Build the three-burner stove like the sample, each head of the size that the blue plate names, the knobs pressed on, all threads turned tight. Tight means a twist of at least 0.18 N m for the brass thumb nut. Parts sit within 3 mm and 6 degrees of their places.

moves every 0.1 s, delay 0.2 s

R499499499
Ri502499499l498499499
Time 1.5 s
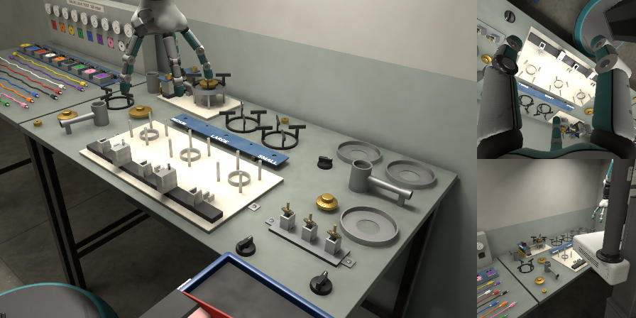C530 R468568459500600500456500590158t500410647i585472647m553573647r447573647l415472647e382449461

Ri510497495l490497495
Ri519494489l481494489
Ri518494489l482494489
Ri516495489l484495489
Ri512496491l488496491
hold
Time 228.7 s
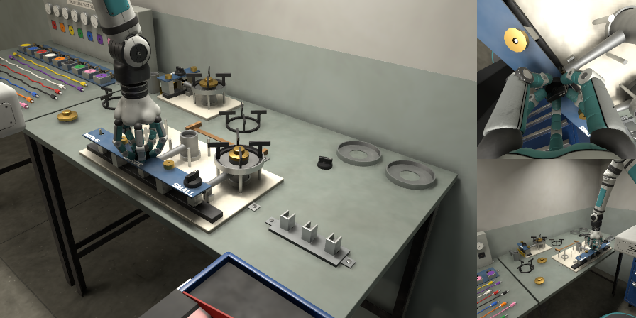C530 R447623477499600499574500432034t500475645i523493645m514521645r485520646l476492646e421465455

R501498499
R500496499r507491495
R500496498i489503495
hold
Rr506491495
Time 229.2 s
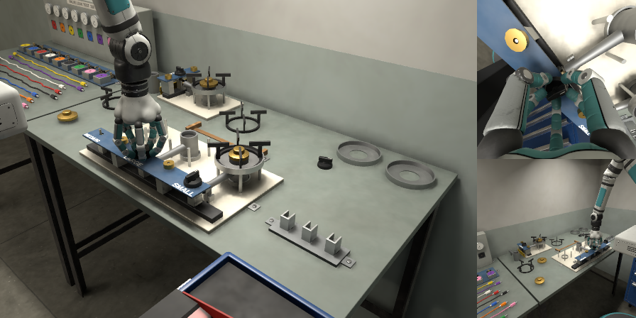C530 R447622477499600498573500432034t500475646i524492646m515520646r485520646l476492646e420464454

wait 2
R500499498
R500501498t500506497i492503496m495494496r505494496l508503496
Rt500502499i497501499m498498499r502498499l503501499
Rt500499500i501500500m500501500r500501500l499500500
hold
Rt500499500i501500500m501501500r499501500l499500500
Rt500499500i501500500l499500500
Rt500497500i503499500m502502500r498502500l497499500
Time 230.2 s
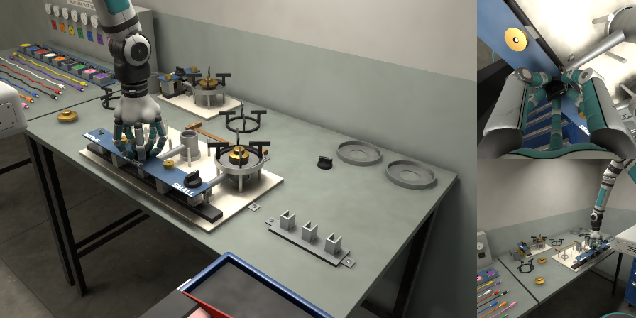C530 R447622477499600498573499432036t500473646i525492646m515521646r485521646l475491646e420464454

R500500499t500493500i507498500m503505500r496505500l494498500
Ri506498500m504505500r496505500
Rt500496500r497504500
Rt500499500
Rl499500500
Rr500501500
hold
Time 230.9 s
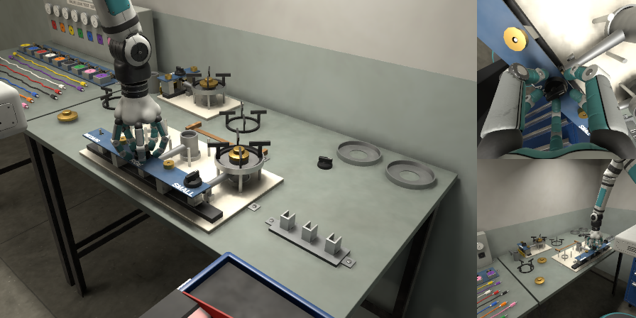C530 R447622477499600498573499432052t500466646i532489646m520527646r480527646l468489646e420465454

hold
R500490499
R500481499
R501475498
R505473497t500498500i503499500m502503500r498502500l497499500
R521474493500499500500t500494500i506498500m504506500r496505500l494498500
R537477488500498500500t500491500i509497500m506508500r494508500l491497500
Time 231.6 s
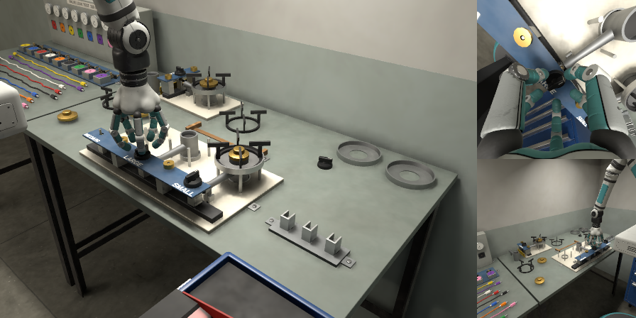C530 R448614477499600498574499432052t500466646i532489646m520527646r480527646l468489646e416460450

R550482484501497500500t500489500i510497500m506509500r493509500l489497500
R556485483501496500500t500489500i511497500m507509500r493510500l489497500
R558489482500495500500t500489500i511497500m507510500r493510500l489496500
R558491482500496499500t500489500i512496500m507510500r493510500l489496500
R556492482501496499500t500489500i512496500m507510500r493510500l488496500
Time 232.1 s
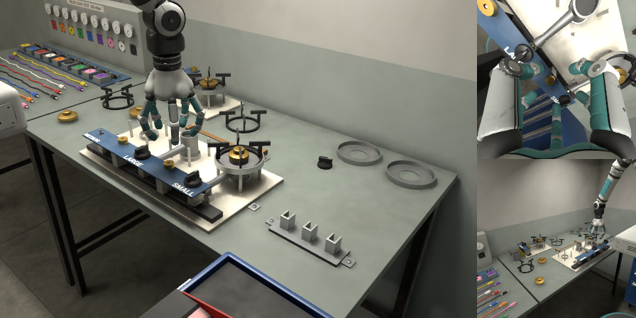C530 R468605471499600499576500435076t500453646i543486646m527537646r473537646l457486647e418458442

R551493483501496499500t500489500i512496500m507510500r493510500l488496500
R539495487t500489500i511496500m507510500r493509500l488496500
R527496491t500489500i511496500m507510500r493509500l489497500
R513497496t500488500i511496500m507510500r493509500l489497500
Rt500491500i509497500m506508500r494508500l491497500
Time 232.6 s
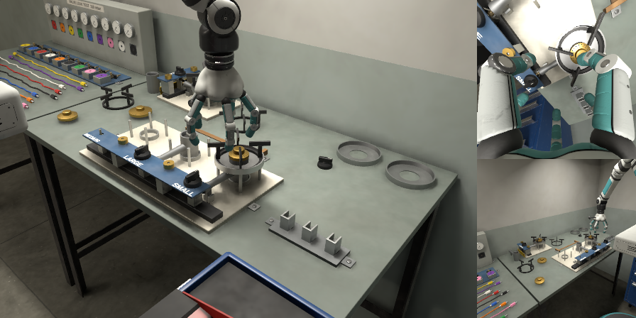C530 R497601462499600501581501441114t500435646i562480647m538553646r462553647l438480647e430464437

hold
hold
Rt500499500
hold
B502499500
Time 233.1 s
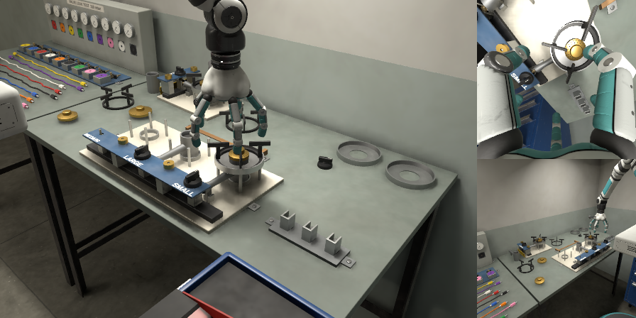C530 R499600461500600500581500441136t500424647i572476647m545562646r455562647l428476647e431465437

B507498500
B515495500
R501500500 B523492500
B530490501
B536488501
